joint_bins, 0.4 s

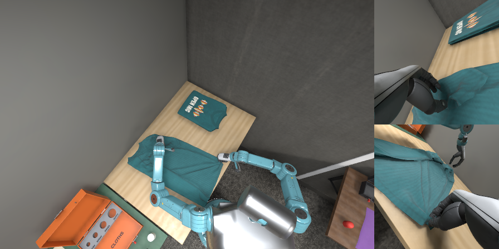R joints 69 18 -75 100 56 -62 8, 458 57 38, 0 1 -100, 36 93 0, 0, tips 15 38 125, 22 52 126, 4 51 127. L joints 36 50 -4 90 41 -77 16, 569 488 86, 0 0 -100, -97 -24 0, 31, tips 15 -24 124, 21 -69 126, 4 -70 126. Torso joints 238. Base. Camera 127 284 1385, 42 2 -91, 0 -100 -2

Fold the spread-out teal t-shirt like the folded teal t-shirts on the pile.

127 121 125 130 123 125 134 0 128 128 128 128 128 128 128 128 128 105 139 146 139 136 131 130 83 128 128 128 128 128 128 128 128 128 128 138 123 123
